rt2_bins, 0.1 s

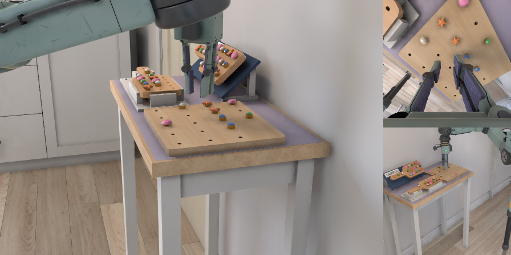R 639 188 68, 0 0 -100, 79 -61 0, 26. Camera 412 -730 317, 21 92 -34, 97 -23 0

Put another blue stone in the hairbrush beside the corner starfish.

0 136 114 125 128 128 126 200
